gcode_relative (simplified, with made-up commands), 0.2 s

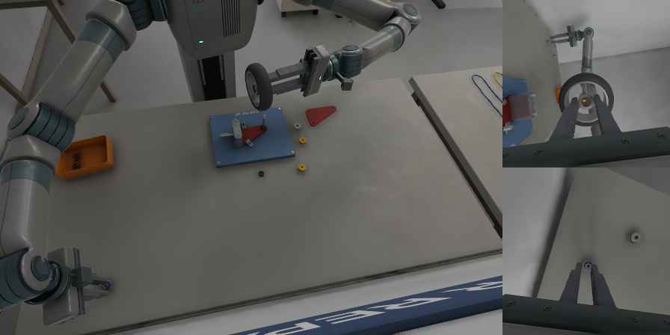R 735 -526 821, 0 0 -100, -100 0 0, 20. L 453 18 1020, 0 -100 0, 0 0 100, 34. Base. Camera 896 -216 1508, -42 20 -88, 38 92 2

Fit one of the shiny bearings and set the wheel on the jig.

T1 G91 G1 X-2.5 Y0.4 Z-8.6 A0.0 B0.0 C0.0 S12.6
T2 G91 G1 X0.0 Y0.0 Z0.0 A0.0 B0.0 C0.0 S0.0
